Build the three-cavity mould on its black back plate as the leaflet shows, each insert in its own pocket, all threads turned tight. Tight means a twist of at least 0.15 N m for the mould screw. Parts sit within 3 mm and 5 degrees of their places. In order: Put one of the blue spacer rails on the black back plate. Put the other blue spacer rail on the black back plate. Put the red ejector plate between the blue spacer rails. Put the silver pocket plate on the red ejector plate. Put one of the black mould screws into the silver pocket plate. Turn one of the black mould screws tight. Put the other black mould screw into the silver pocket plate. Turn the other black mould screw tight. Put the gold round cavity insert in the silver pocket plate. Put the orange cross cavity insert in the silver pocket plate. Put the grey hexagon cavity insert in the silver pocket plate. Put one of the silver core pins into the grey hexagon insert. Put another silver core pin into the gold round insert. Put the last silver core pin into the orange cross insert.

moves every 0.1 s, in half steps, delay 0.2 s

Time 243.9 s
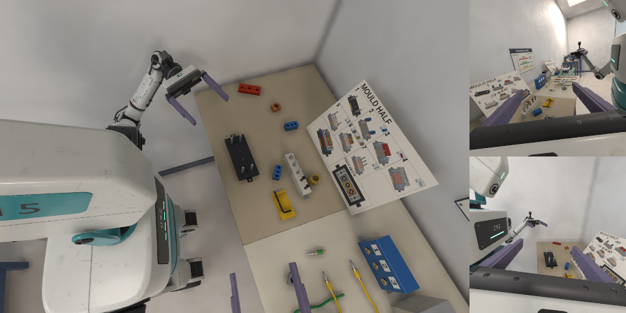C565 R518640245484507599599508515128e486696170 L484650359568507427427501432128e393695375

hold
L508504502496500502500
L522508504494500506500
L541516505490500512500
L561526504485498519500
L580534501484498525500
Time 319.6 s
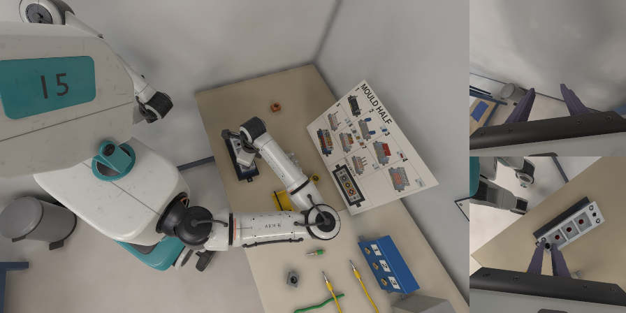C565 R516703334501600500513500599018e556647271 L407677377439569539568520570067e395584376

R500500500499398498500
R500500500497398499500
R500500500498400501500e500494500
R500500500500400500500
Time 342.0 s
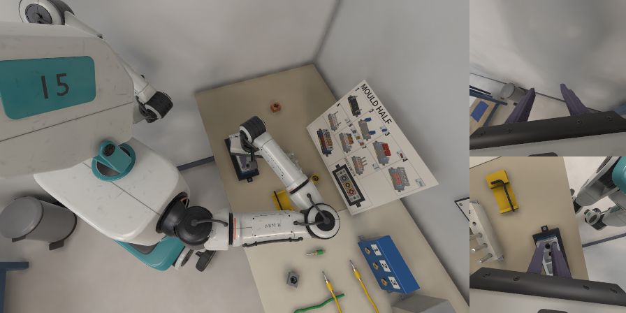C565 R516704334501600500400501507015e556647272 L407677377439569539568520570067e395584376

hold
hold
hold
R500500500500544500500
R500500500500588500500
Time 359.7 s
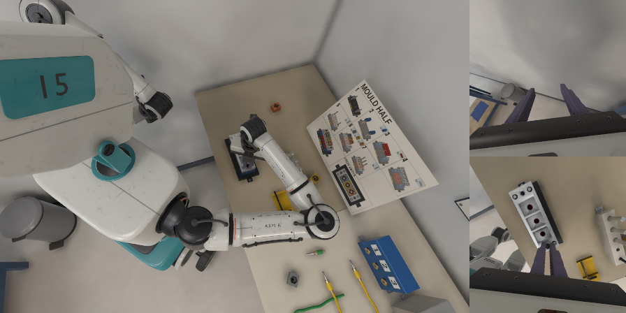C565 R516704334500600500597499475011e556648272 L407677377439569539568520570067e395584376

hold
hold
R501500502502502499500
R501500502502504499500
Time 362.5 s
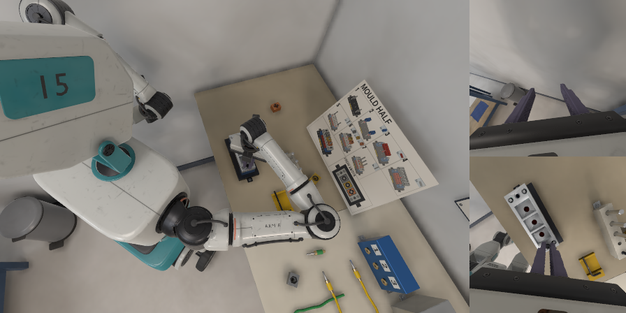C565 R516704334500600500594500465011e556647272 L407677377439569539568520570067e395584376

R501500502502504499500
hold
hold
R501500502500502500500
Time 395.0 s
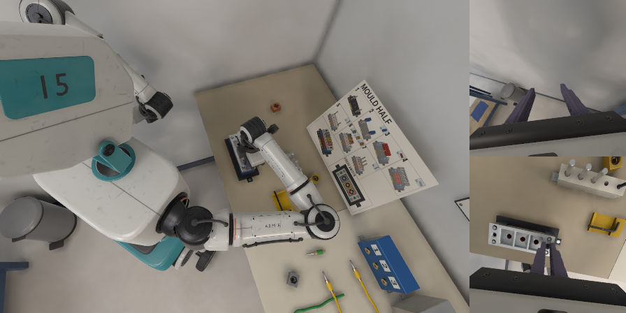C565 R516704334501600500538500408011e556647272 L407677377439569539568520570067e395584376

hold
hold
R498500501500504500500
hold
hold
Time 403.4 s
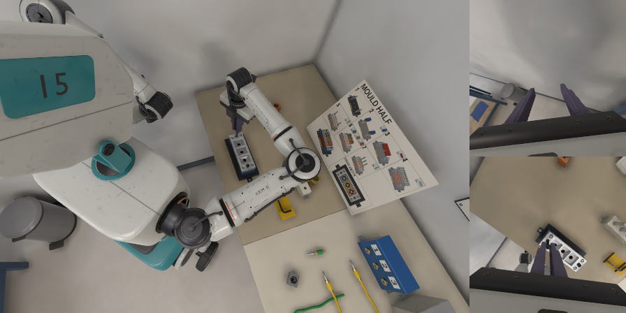C565 R505692368499600500575500434010e546636305 L407677377439569539568520570067e395584377

R500512500
R500510500
R500510500
R500510500
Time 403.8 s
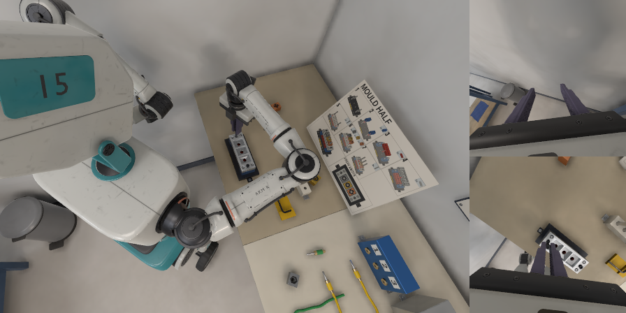C565 R505695368499600500575500434010e546637305 L407677377439569539568520570067e395584377

R500508500
hold
hold
hold
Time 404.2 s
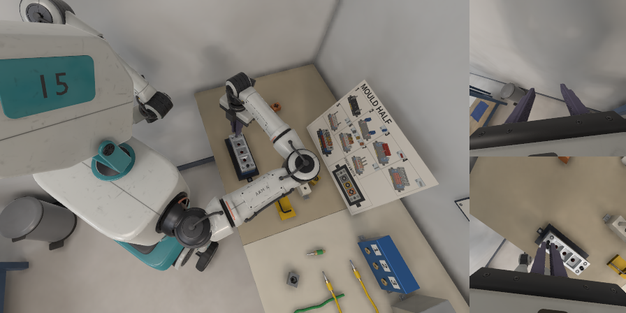C565 R505697368499600500575500434010e546638305 L407677377439569539568520570067e395584377

hold
R500502500
hold
R499502498
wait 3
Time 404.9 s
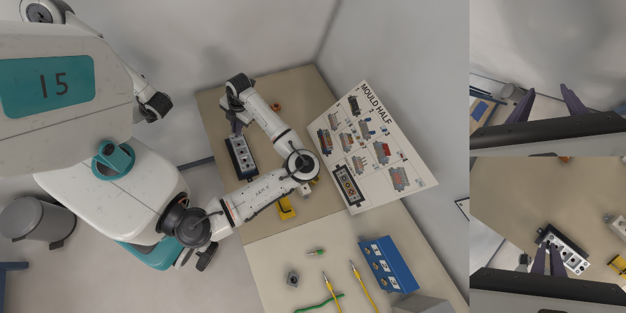C565 R505697367499600500575500434010e546638305 L407677377439569539568520570067e395584377

R500502500
hold
R498502501
R498502501
R500502500
hold
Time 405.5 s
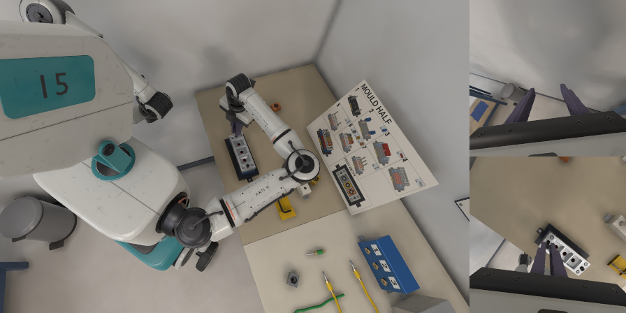C565 R505697368500600500575500434010e546638305 L407677377439569539568520570067e395584377

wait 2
R500502500
hold
R500502500
R500502500
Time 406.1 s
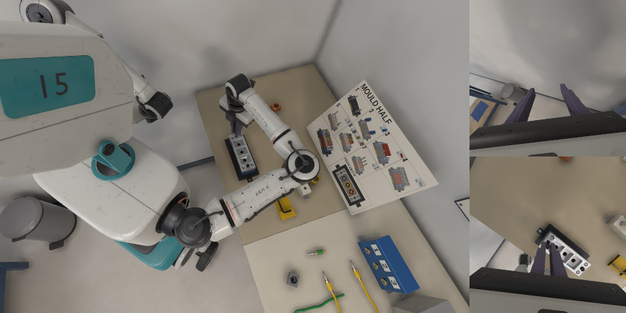C565 R505698368499600500575500434010e546638305 L407677377439569539568520570067e395584377

hold
hold
hold
R498502501
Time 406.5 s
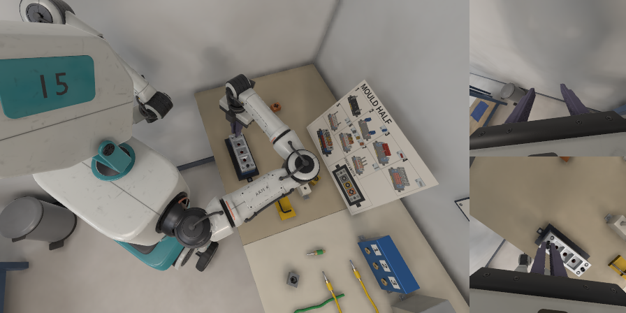C565 R505698368499600500575500434010e546638305 L407677377439569539568520570067e395584377

hold
R500502500
R500502500
hold
hold
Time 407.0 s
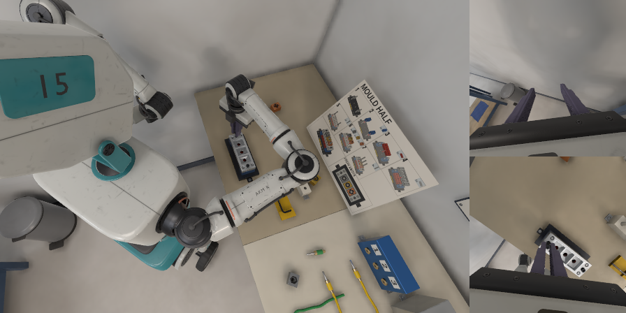C565 R505699368499600500575500434010e546639305 L407677377439569539568520570067e395584377

hold
R499502498
hold
R498502501
R498502501
hold
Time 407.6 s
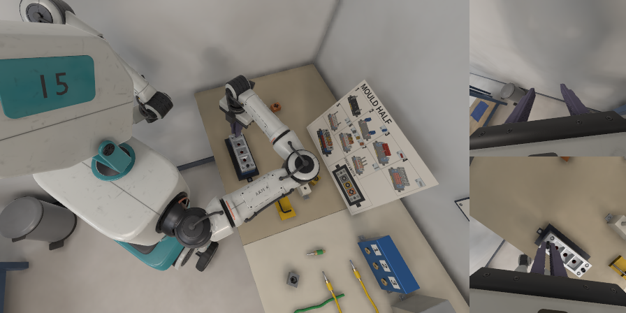C565 R505699368500600500575500434010e546639305 L407677377439569539568520570067e395584377

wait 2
R499502498
hold
R497504499
hold
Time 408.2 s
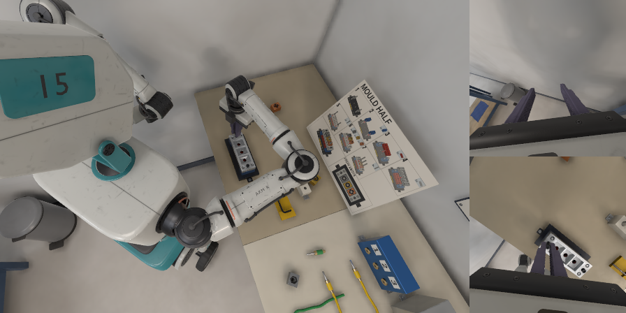C565 R505700368500600500575500434010e546639305 L407677377439569539568520570067e395584377

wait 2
R497502499
hold
R497504499
hold
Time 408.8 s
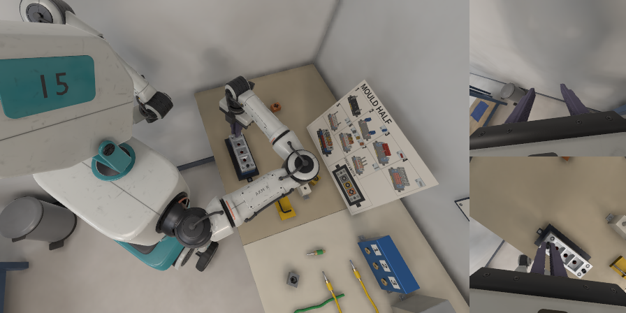C565 R504700368500600500575500434010e546639305 L407677377439569539568520570067e395584377

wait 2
R497502499
hold
R497504499
hold
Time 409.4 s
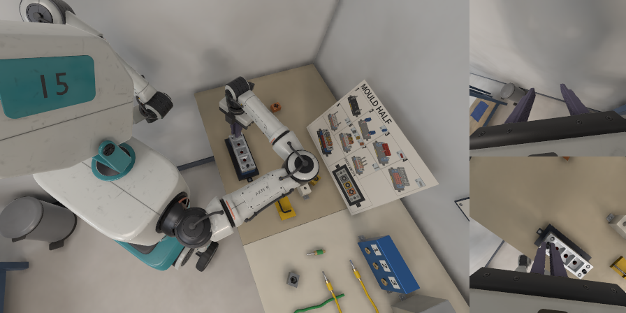C565 R504701368500600500575500434010e546640305 L407677377439569539568520570067e395584377

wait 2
R497502499
R497504499
hold
R497504499
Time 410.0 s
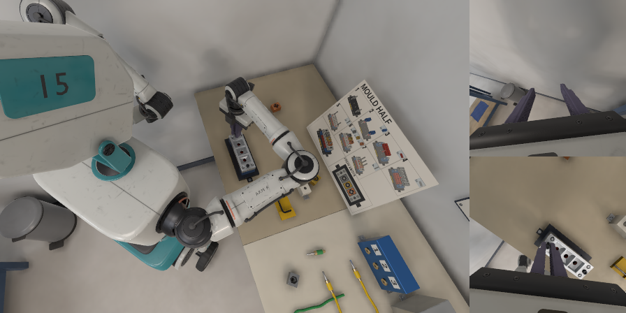C565 R504701368500600500575500434010e546640305 L407677377439569539568520570067e395584377

hold
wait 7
R498502501
R504502503
R505504502
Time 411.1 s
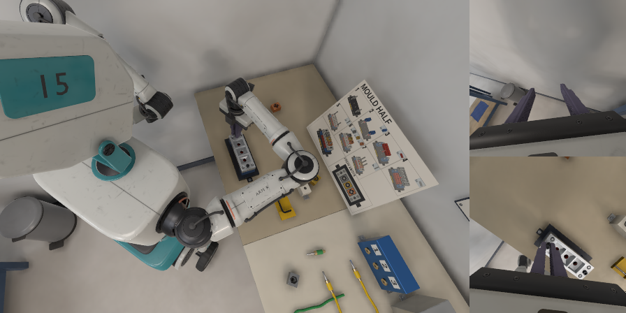C565 R504702368500600500575500434010e546640305 L407677377439569539568520570067e395584377

R504508500
R503510501
R503510501
hold
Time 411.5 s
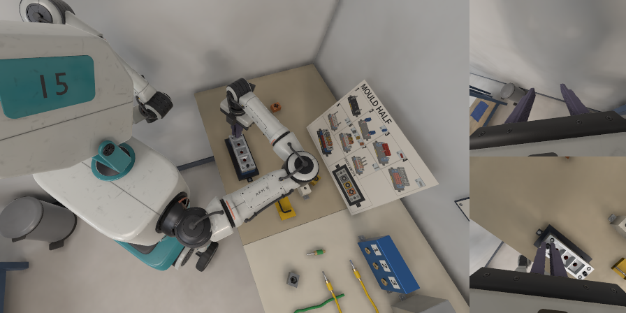C565 R505703368499600500575501434011e546641305 L407677377439569539568520570067e395584377

hold
R503508501499544498500
R503508501499588498500
R503508501500602500500
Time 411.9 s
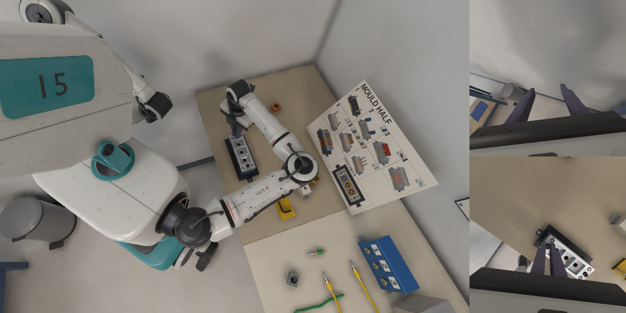C565 R505703368500600500558500419011e546641305 L406677377439569539568520570067e395584377

R503508501500602500500
R503508501500604500500
R503508501499600498500e500496500
R503508501500582500500e497494504
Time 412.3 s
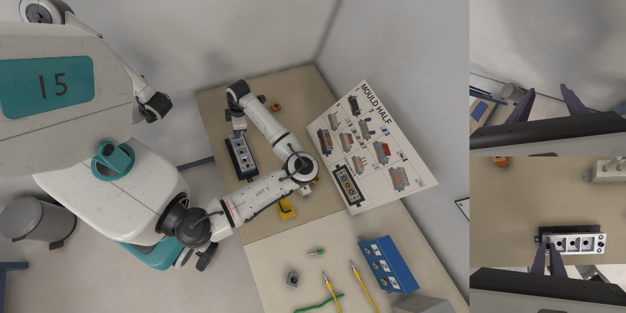C565 R505703368499600500485500401010e546641305 L406677377439569539568520570067e395584377

R504508503500562500510
R502508504500540500508
R502508504500524500500
hold
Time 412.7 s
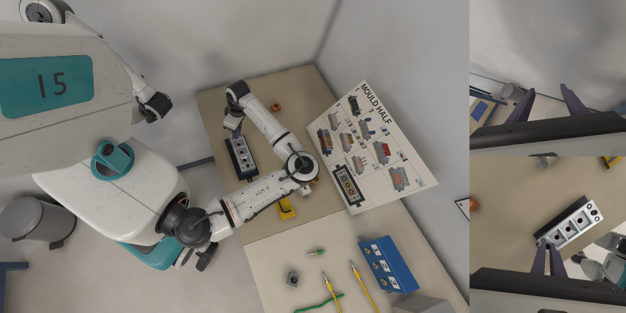C565 R505704368500600500447500415021e546640305 L406677377439569539568520570067e395584377

R500500500
hold
hold
hold
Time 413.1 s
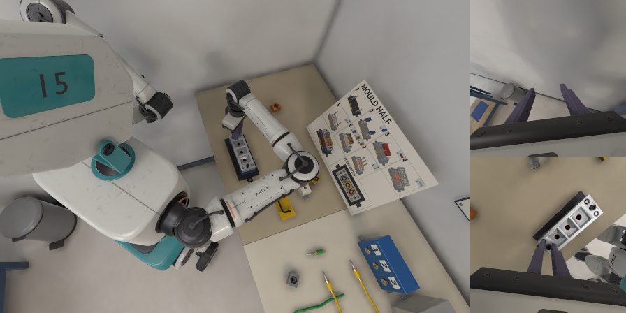C565 R505704368500600500445500417019e546641305 L407677377439569539568520570067e395584377

hold
R500500500500458500500
R500500500500414500500
R500500500500400500500
R500498500500400500500
R500498500502400499500
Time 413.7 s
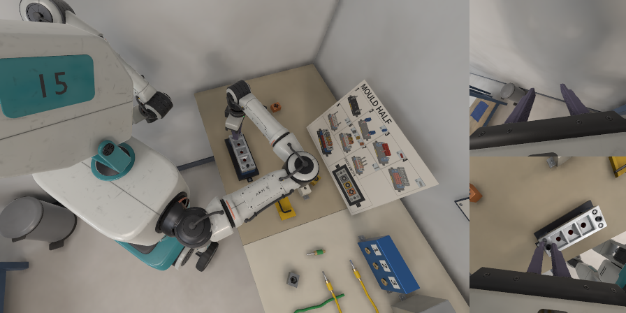C565 R505704368499600500483500401019e546641305 L407677377439569539568520570067e395584377

R500500500502398499500
R502500499500398500500
R500500500499400498500
R500500500500400500500
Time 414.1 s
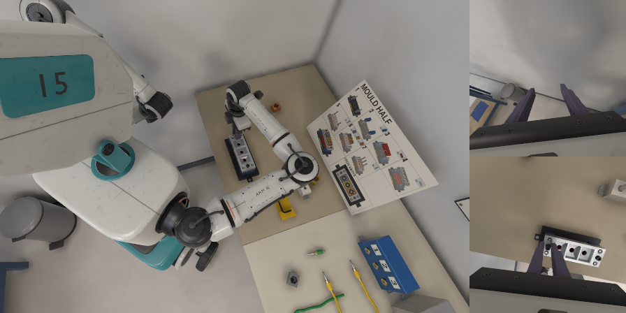C565 R505704368500600500557501418019e546642305 L407677377439569539568520570067e395584377

R500498500500398500500
R500498500500398500500e501492497
R497500499500398500500
R500498500500400500500
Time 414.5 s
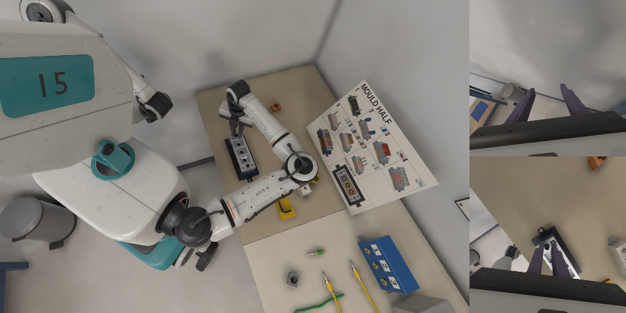C565 R505704368500600500598500481019e546641305 L407677377439569539568520570067e395584376

R500498500500400500500
R500500500500398500500
R500500500500398500500
R500500500500400500500
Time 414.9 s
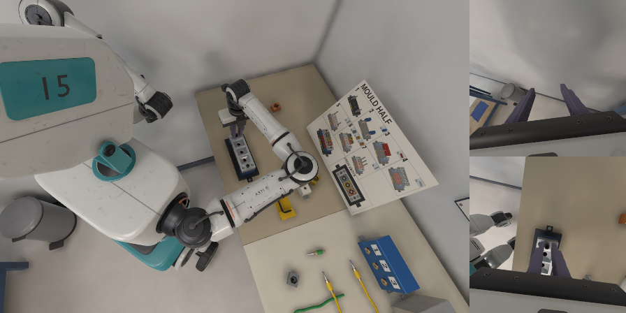C565 R505704368500600500584500555019e546642305 L407677377439569539568520570067e394585376

R500500500500400500500
R500500500500398500500
R500498500500398500500e503498496
R500498500500400500500
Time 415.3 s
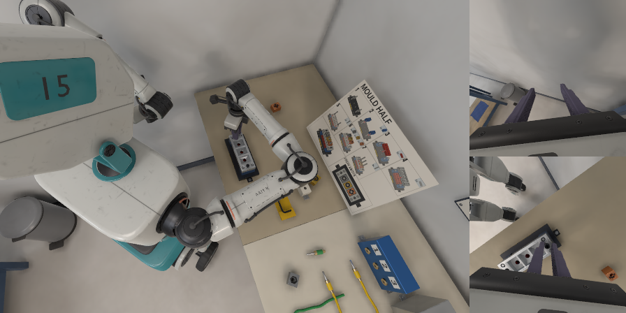C565 R505704368500600500522500598019e546643305 L407677377439569539568520570067e394585376

R500500500500400500500
R500502500500398500500
R500500500500398500500
R499500498500400500500
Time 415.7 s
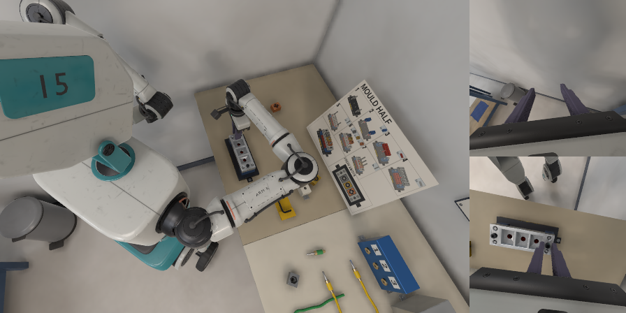C565 R505703368500600500439499579019e546643305 L407677377439569539568520570067e395584377

R500498500500404500500
R502498499499420498500
R500500500499440498481e500494500
R500500500500462500500
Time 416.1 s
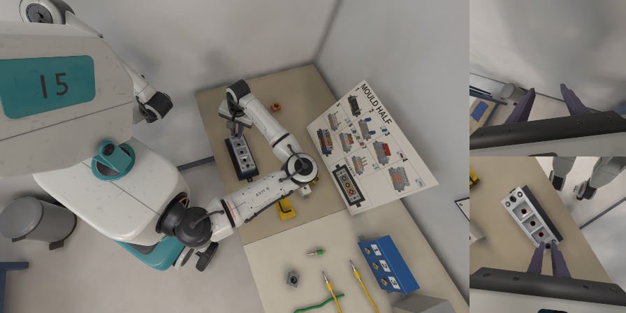C565 R505703368500600500402500521019e546643305 L407677377439569539568520570067e395584377

R500500500500478500500
hold
R502500499500498500500
hold
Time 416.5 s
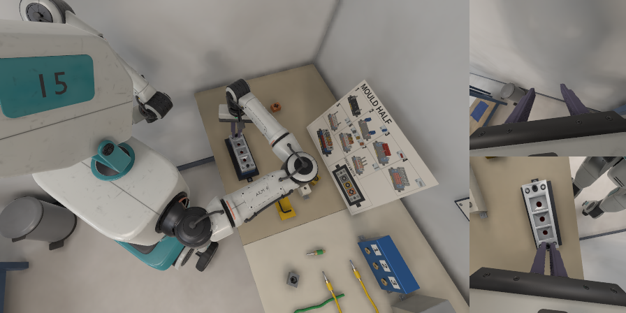C565 R505703368500600500400500501011e546642305 L406677377439569539568520570067e395584377

hold
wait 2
R502500499500544500500
R502500499500586500500
R502500499500600500500
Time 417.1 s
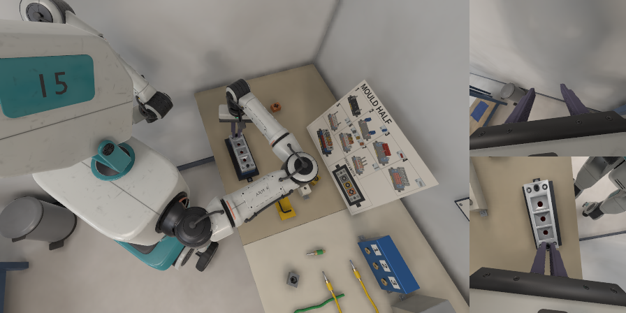C565 R505703368499600500400499505010e546642305 L407677377439569539568520570067e395584377

R502500499500602500500
R502500499500602500500
R502500499500602500500e501494497
R502500499500602500500
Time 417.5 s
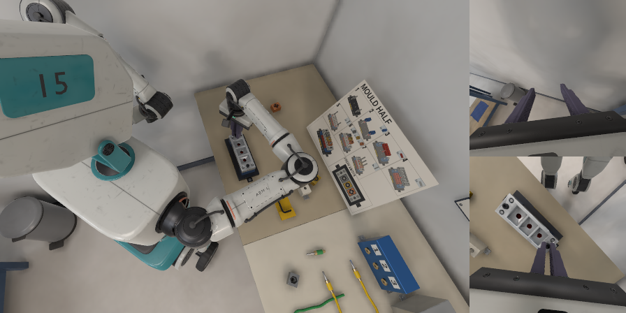C565 R505703368500600501431499572010e546643305 L407677377439569539568520570067e395584377

R502500499498602501500
R503500501498602501500
R503500501500600500500
R503500501500600500500
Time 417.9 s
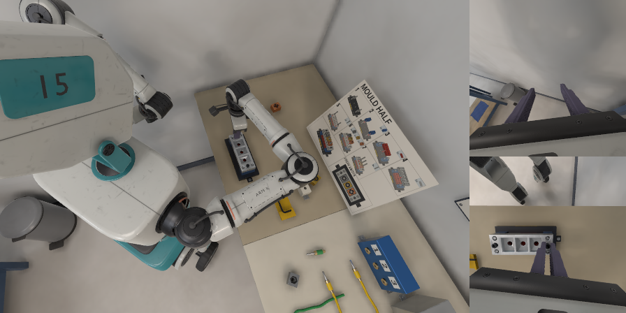C565 R505703368499600500512500599010e546642305 L406677377439569539568520570067e395584377

R503500501500602500500
R503500501499602498500
R503500501499602498500e500494500
R503500501500602500500
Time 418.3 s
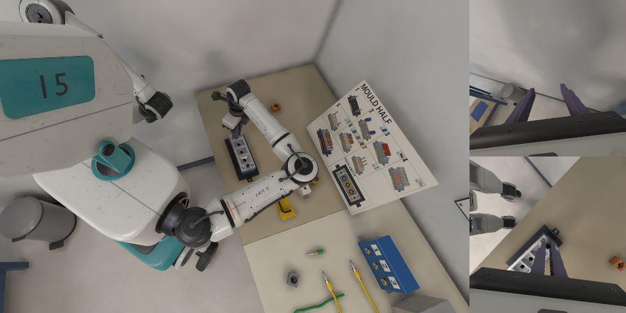C565 R505703367499600500577501563010e546642305 L406677377439569539568520570067e395584377

R503500501502600499500
R503500501499600498500
R503500501500602500500
R503500501500602500500e500494500
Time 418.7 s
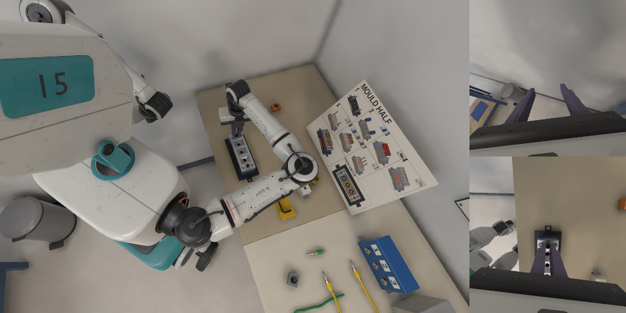C565 R505703367499600500600501492010e546642305 L406677377439569539568520570067e395584377

R503500501499602498500
R503500501499602498500
R503500501500602500500
R503500501500600500500
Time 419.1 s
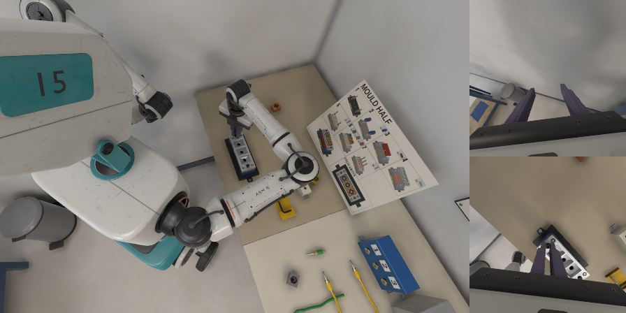C565 R505703367499600500572500431010e546641305 L407677377439569539568520570067e396583377

R503500501499600498500e497492504
R503500501499602498500
R504500500500598500500
R504500500500580500500
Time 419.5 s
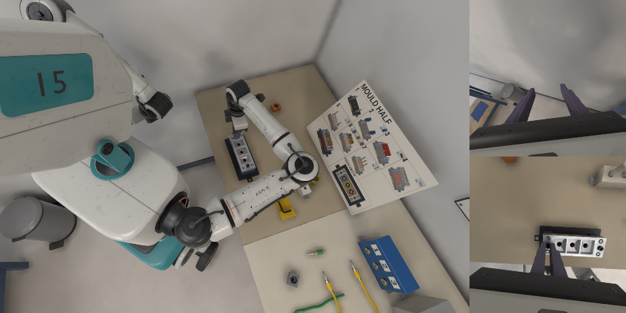C565 R505703368500600500493500400010e546640305 L406677377439569539568520570067e396584377

R504500500499560498510
R504500500499540498508
R504500500500522500500
R504500500500510500500
